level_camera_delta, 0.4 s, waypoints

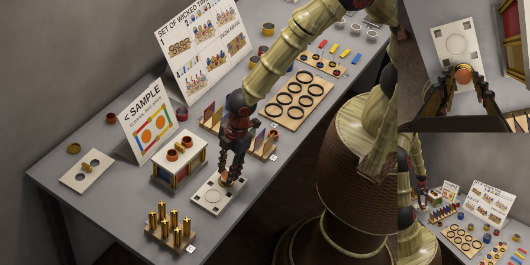R 121 1331 1058, -9 99 -8, -66 1 75, 35. Base. Camera 1398, 2 74 68, 100 -2 0

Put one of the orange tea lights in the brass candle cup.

R500510500500500499491 B500500500
